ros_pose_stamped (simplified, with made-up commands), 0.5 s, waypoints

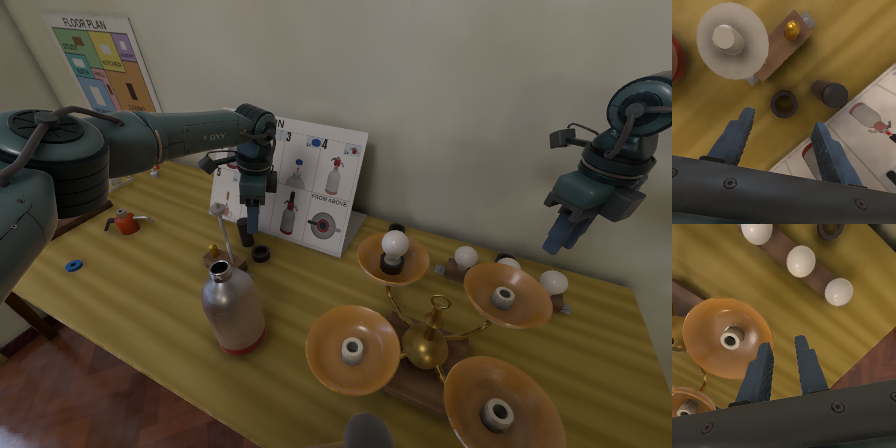R 483 -306 215, 1 1 -100, 47 -88 0, 24. L 615 233 123, -5 17 -98, 97 24 -1, 59. Base. Camera 115 8 529, 77 7 -63, 9 -100 0
right_pose: {position: {x: 0.4833, y: -0.3064, z: 0.2149}, orientation: {x: -0.970, y: -0.242, z: -0.006, w: 0.002}}
right_gripper: {position: 0.0235}
left_pose: {position: {x: 0.6147, y: 0.2330, z: 0.1227}, orientation: {x: -0.615, y: -0.784, z: -0.051, w: 0.072}}
left_gripper: {position: 0.0592}
base: {forward: 0.0000, left: 0.0000, turn_left: 0.000}

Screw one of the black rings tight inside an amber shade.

right_pose: {position: {x: 0.4832, y: -0.3066, z: 0.2145}, orientation: {x: -0.970, y: -0.242, z: -0.006, w: 0.002}}
left_pose: {position: {x: 0.6164, y: 0.2358, z: 0.0192}, orientation: {x: -0.617, y: -0.781, z: -0.058, w: 0.073}}
base: {forward: 0.0001, left: 0.0000, turn_left: 0.000}
